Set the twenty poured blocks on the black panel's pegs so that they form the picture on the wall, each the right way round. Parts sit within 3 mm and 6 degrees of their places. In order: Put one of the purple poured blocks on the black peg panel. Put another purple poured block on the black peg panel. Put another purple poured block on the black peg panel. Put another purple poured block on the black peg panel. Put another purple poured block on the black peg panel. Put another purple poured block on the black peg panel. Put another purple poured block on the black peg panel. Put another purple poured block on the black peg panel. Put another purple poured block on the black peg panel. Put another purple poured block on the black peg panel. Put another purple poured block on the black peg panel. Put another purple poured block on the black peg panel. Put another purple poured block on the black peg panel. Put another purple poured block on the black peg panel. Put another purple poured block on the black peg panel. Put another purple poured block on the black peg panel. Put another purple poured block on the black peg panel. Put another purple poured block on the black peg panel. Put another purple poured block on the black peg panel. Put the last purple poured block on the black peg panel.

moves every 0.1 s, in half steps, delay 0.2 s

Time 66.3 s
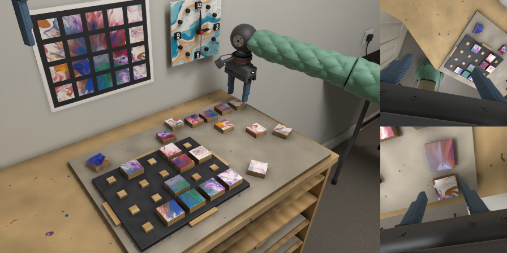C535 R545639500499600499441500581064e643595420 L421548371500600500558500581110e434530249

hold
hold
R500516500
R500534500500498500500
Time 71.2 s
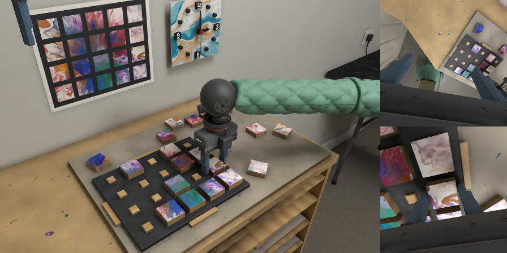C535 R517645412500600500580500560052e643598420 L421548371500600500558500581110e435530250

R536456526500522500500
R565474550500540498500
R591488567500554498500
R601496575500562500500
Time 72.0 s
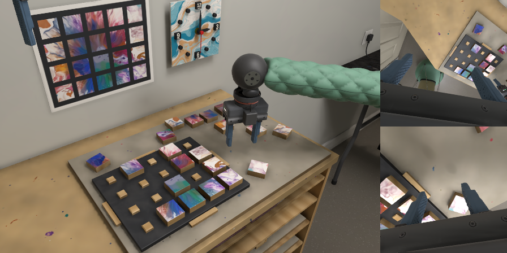C535 R540635430500600500599500515064e664595413 L421548371500600500558500581110e435530250

R604500580500566498500
R599502575500562498500
R589508567500554500500
R568514548502540500500
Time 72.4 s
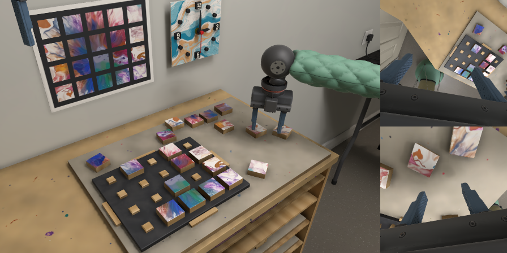C535 R561636446500600499595500470064e680594404 L421548371500600500558500581110e434531250

R541516529502526500500
R518508512
R505502503500504498500
hold
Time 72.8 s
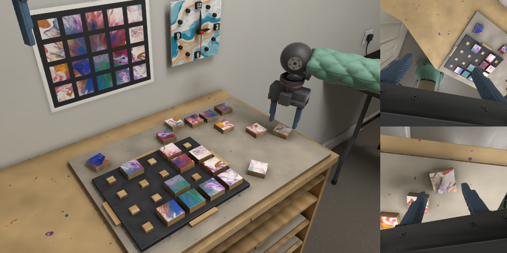C535 R575639457499600499582500443064e688593399 L421548371500600500558500581110e434531250

hold
R499516496
R499534496502500500500
R499538496
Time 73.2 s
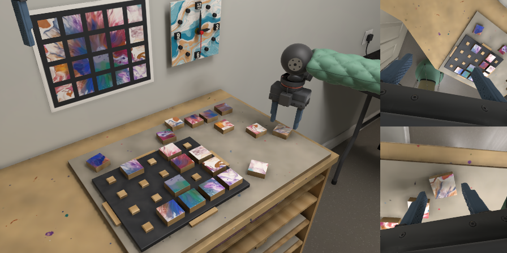C535 R576640458500600499581499441064e688593399 L421548371500600500558500581110e435531250

R500526498502500502476
R500512498
R501502496500500500500
hold
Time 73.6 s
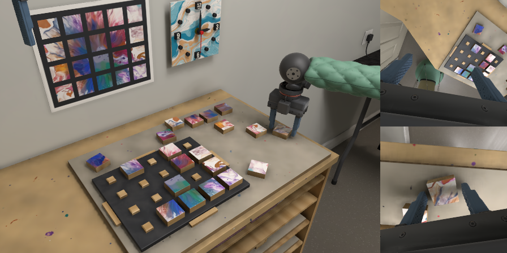C535 R576647458500600500581500441064e689593399 L421548371500600500558500581110e435531250

R500492498
R500474498
R499452496500498500504
R484440487500488500500
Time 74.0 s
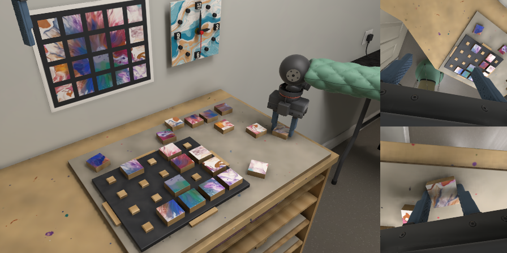C535 R576647457500600500581500441047e689593399 L421548371500600500558500581110e435531250

R462444474500474500500
R431462456500452500500
R406478440500436500500
R391492431500426500500e419508547 Le508508522
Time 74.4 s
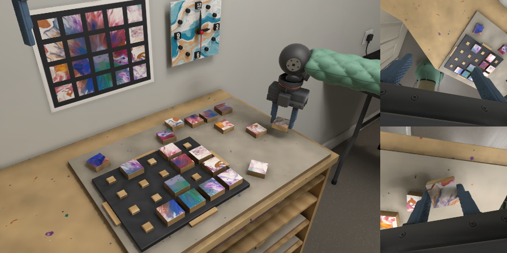C535 R573638455500600500585500448047e686593400 L421548371500600500558500581110e434531250

R391494431500424500500
R386494426500418500500
R385496424500420500500
R391498431500426502500
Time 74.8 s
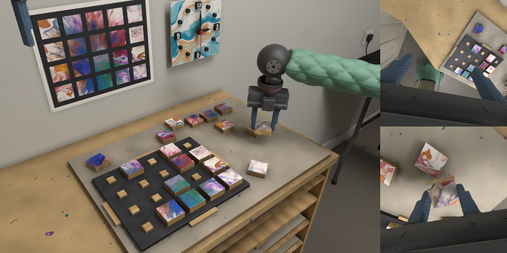C535 R549635442500600500600500501047e668595411 L421548371500600500558500581110e435530250

R390496429500424502500e394504540
R393496432500424500500e393502538
R390496429500422500500e383502534
R390498429500424500500e382508529
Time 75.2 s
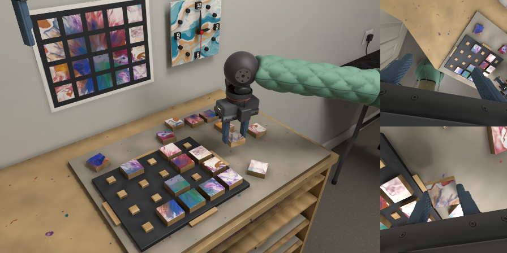C535 R527635428500600500585500552047e649595418 L421548371500600500558500581110e434530249

R393494432500426502500e381506523
R395496432500426502500e378504518
R392496429500422500500
R390496429500422500500
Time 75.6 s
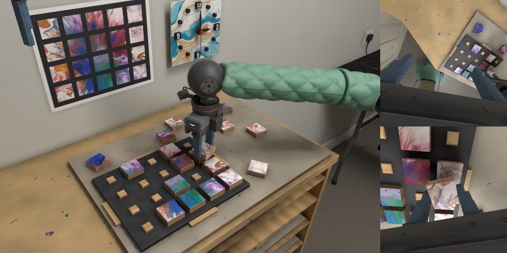C535 R507635417500600500552500585047e633595422 L421548371500600500558500581110e435530250

R391496431500424500500
R392496429500424502500e370504496
R393498432500426502500
R400500437500430502500
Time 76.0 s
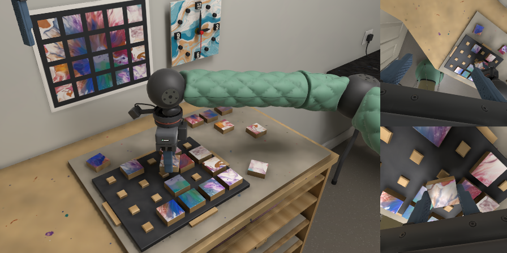C535 R482635401501600499493501600047e601596424 L421548371500600500558500581110e435530250

R410506441500436500500
R435510456502454500500
R461514472502470502500
R482508486
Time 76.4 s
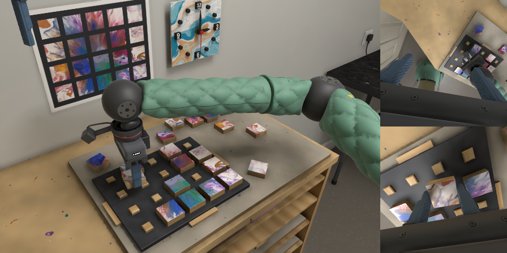C535 R462637389501600499448501585047e581597422 L421548371500600500558500581110e435530250

hold
R501496496500500500500
hold
R499498496
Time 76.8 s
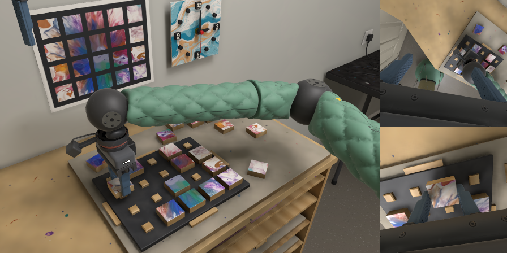C535 R458639387500600500441500580047e579598421 L421548371500600500558500581110e435530250

R498508498e492502498
R500518498e492508498 Le504508519
R500520498
R500516498500498500500
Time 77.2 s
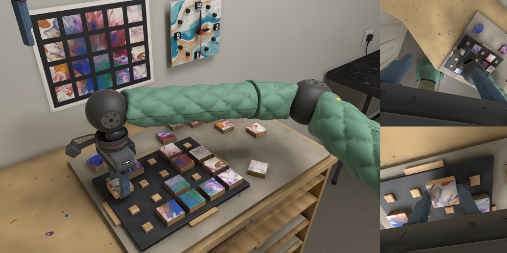C535 R458639387500600500440500580047e579597421 L421548371500600500558500581110e435531250

R501514496
R499510496500500500510
R498504498502500500505
hold
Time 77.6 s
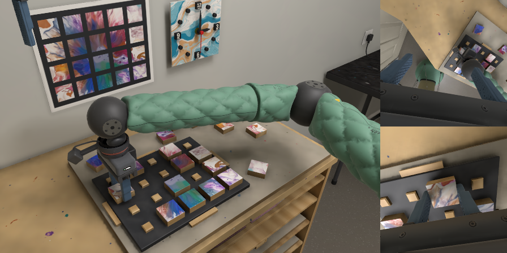C535 R458644387500600500440501580047e579599421 L421548371500600500558500581110e435530250

R501500496500500500500
hold
hold
hold
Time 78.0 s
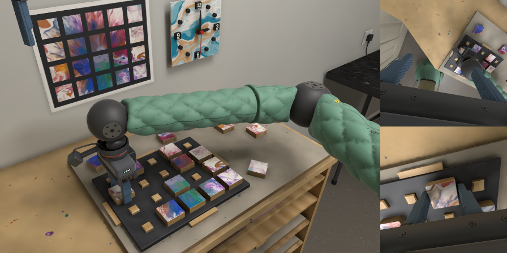C535 R458645387501600500440500580052e579600421 L421548371500600500558500581110e435530250

R500474498
R500454500500498502512
R505446515502488502500
R515456536502474500500
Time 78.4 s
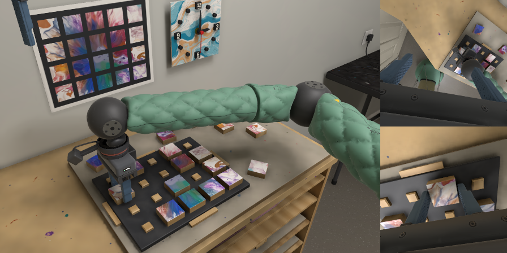C535 R458642387500600500440500580052e579599421 L421548371500600500558500581110e435530250

R527472569500454500500
R538488595500438500500e547500509
R544496609500430500500e549498510
R545498611500426500500e544498507
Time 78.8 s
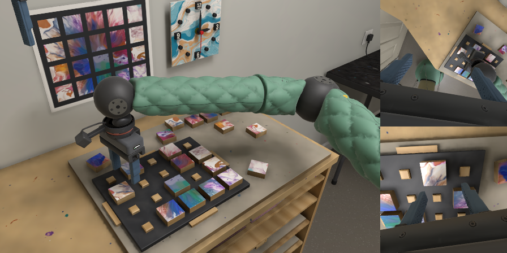C535 R463635400500600500419500559064e587596423 L421548371500600500558500581110e435530250

R543496611500424500500
R542494608502426500500
R542498608502426500500
R542500608502428500500
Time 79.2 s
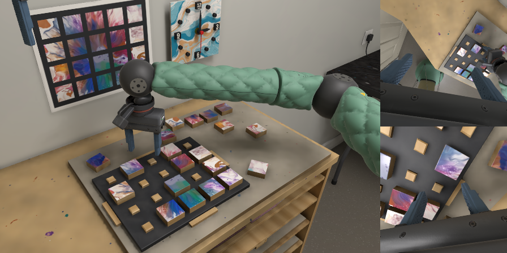C535 R471635420500600499401500517064e595595424 L421548371500600500558500581110e435530250

R539504602500430500500e516504501
R537508591502438500500e512504500
R525512566502452500500e502504500
R516516540502470500500
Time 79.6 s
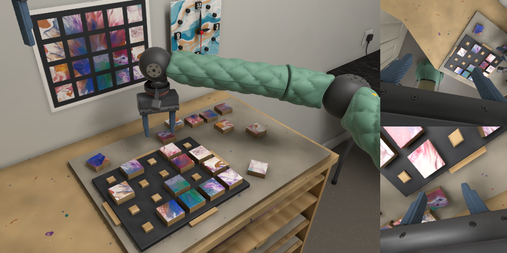C535 R480637445500600499407499463064e605596424 L421548371500600500558500581110e435530249

R507510518500486500500
R503500505
hold
hold
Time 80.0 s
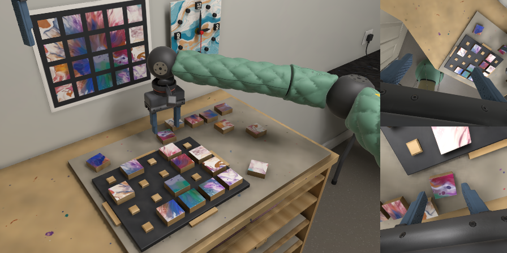C535 R482639451500600499413499450064e606596424 L421548371500600500558500581110e435530249

R501516496502500500500
R501536496504500499500
R503542496
R500526498500500500476
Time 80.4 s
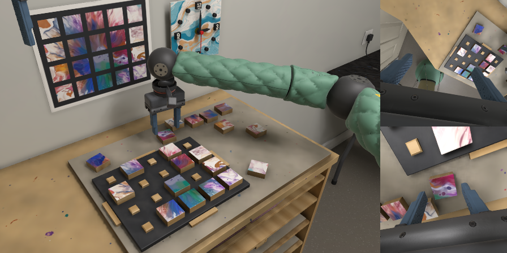C535 R482643450500600500413500450064e607598424 L421548371500600500558500581110e435530249

R500512498
hold
hold
hold
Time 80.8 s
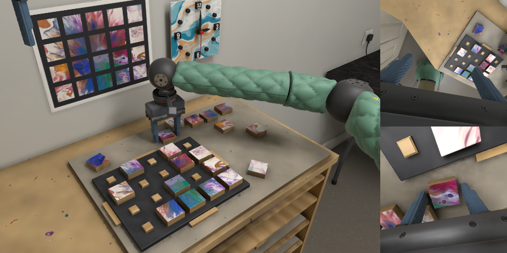C535 R482648451500600500413500450047e607599424 L421548371500600500558500581110e435530249

hold
R501492496
R501472496502500500504
R501450496502502500500
R504440489500514500500
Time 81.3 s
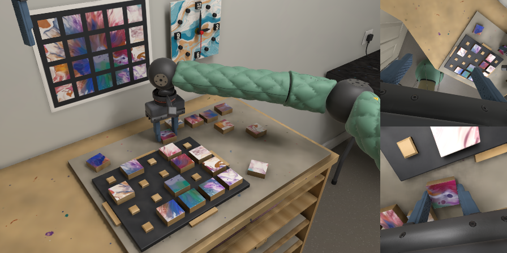C535 R482646450500600501413500450047e607599424 L421548371500600500558500581110e435530249

R508446479500530500500e492482500
R516462469500554500500
R521478457500574500500
R522492449498586500500
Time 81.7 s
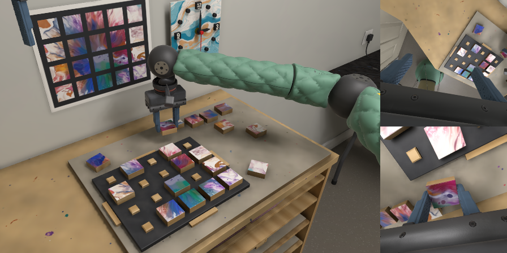C535 R484636447500600501405500470047e609595424 L421548371500600500558500581110e435530249

R523496447498590500500
R525498448498592500500e512504500
R525496448500588498500e510498500
R525494448500590498500
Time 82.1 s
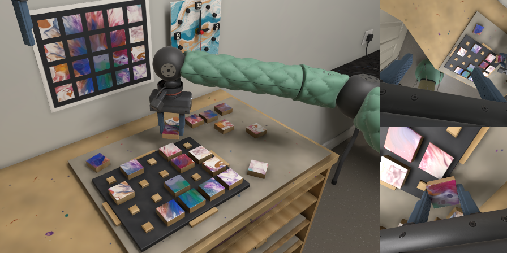C535 R488636437500600500405500530047e614596424 L421548371500600500558500581110e435530249

R525496448500590500500
R525496448500592500500
R525496448498590500500
R523496447498590500500e510502500
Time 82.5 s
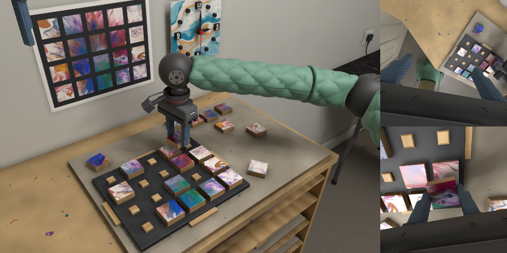C535 R493635427501600501441500581047e619596424 L421548371500600500558500581110e435530249

R523496447500592500500e508498500
R523496447500590500500e506498499
R525496448500590500500
R525496448500590500500
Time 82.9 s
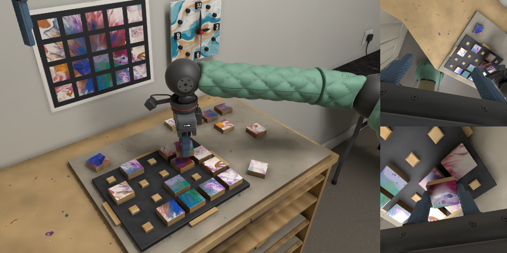C535 R498635417501600500501500600047e623595424 L421548371500600500558500581110e435530249

R525498448500590500500
R522502451498584500500
R519506457498576500500
R515510468500556500500e500502500
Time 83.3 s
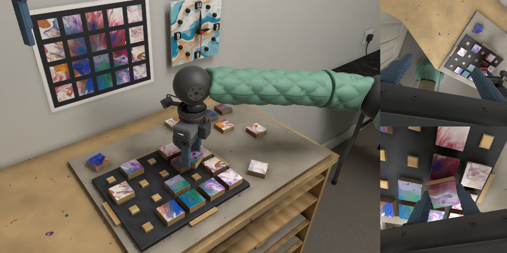C535 R503636407500600500560500580047e627596423 L421548371500600500558500581110e435530250

R511512478500536500500
R504506489500516500500
R501502494500506500500
hold
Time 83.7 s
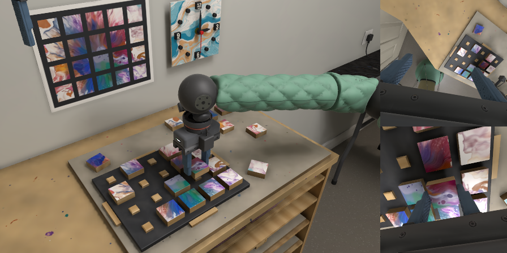C535 R505638402500600499580500561047e628596423 L421548371500600500558500581110e435530250

hold
R502508498
R502520498502500500500
R500524498
R499516496
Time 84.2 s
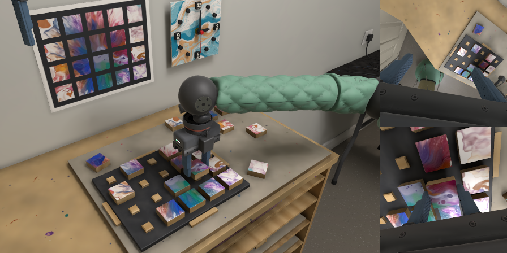C535 R505639402500600499580500560047e629596423 L421548371500600500558500581110e435530250

R501512496
R501510496500498500510
R500504498500500500505
R500498498500500500500
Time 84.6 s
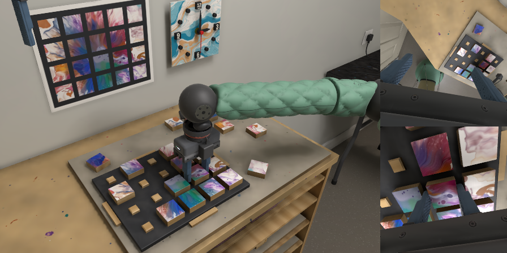C535 R505644402500600500580500560047e629598423 L421548371500600500558500581110e435530250

hold
hold
hold
R501496496
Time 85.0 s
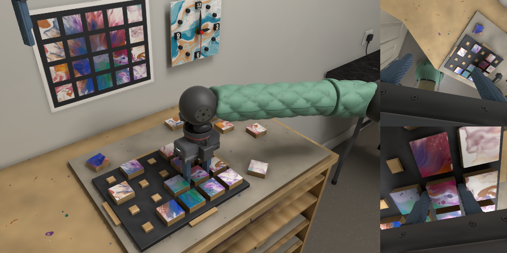C535 R505645403500600500580500560052e629598423 L421548371500600500558500581110e435530250

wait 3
R500476498
R502456500502498500512
R514446513502488500500
R531456531500474500500
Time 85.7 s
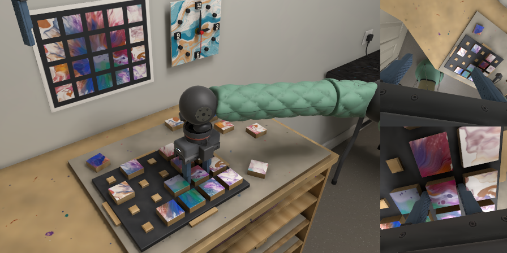C535 R505644402500600500580500560052e629598423 L421548371500600500558500581110e435530250

R555472560500452500500
R577488585500434500500e576494487
R587498595500426500500
R589496597500424500500
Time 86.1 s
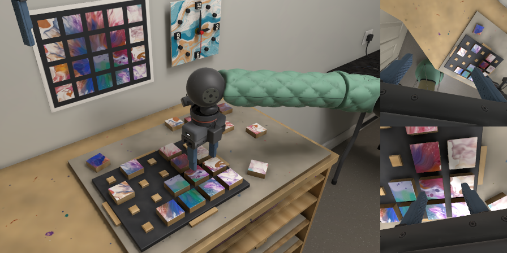C535 R513635411500600500563500578064e641596421 L421548371500600500559500581110e435530250

R588498599500422500500
R586496599502422500500
R587496597502422500500
R587498595502424498500
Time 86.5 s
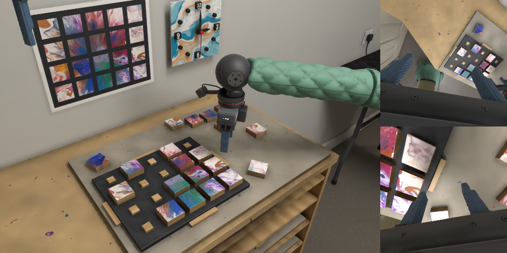C535 R531636432499600499514501599064e658595415 L421548371500600500558500581110e435530249

R584504590502428498500
R577508583500432500500
R555514560500450500500
R535516538502468500500
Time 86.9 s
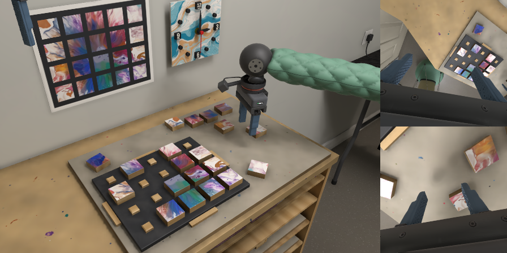C535 R549636452500600500463500593064e669595410 L421548371500600500558500581110e435530249

R513510515502484500500
hold
hold
hold
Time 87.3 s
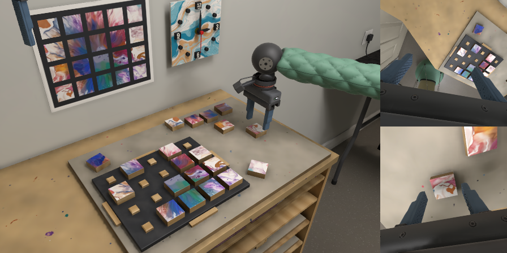C535 R555640459499600499445500583064e672595409 L421548371500600500558500581110e435530249

R501514496502500498500
R501534496
R501538496500500498500
R500528498500500500476
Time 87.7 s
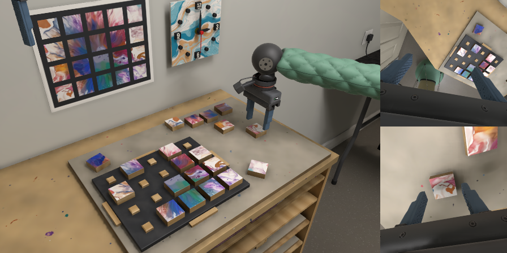C535 R555642459500600500444500583064e672596409 L421548371500600500558500581110e435530249

R500512498
hold
hold
R500492498
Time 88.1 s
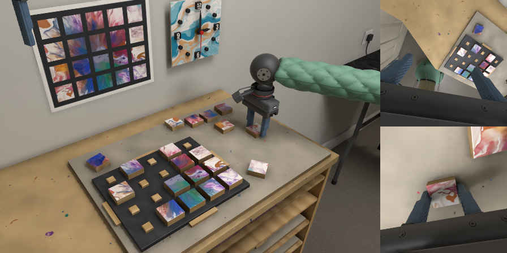C535 R555647459500600500444500583047e672596409 L421548371500600500558500581110e435530249

R500472498
R499452496500502500504
R487442481500508500500e477492512
R473444462500516500500e471492515 Le506506522
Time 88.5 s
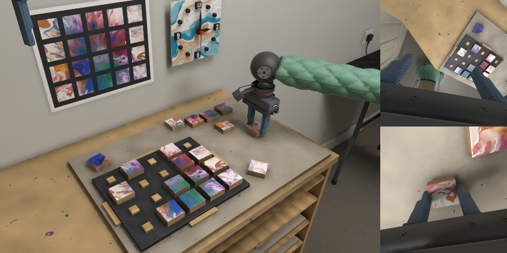C535 R555643459500600500444500583047e672596409 L421548371500600500558500581110e435530249

R450458433500526500500e459498522
R432478411500538500500e448506526
R422492401500542498500e439506529
R420496398500546500500e433504529
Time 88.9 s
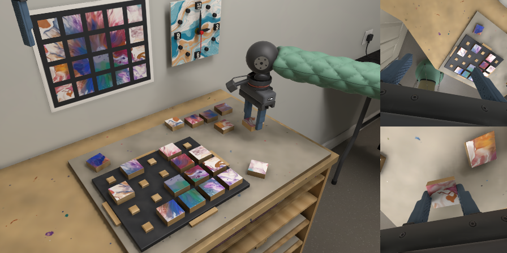C535 R548636450500600500456500590047e669595411 L421548371500600500558500581110e434530249

R422496399500544500500e429504529
R423496397500544502500e423502527
R421496396498544502500e417502528
R421496396498546502500e411502527
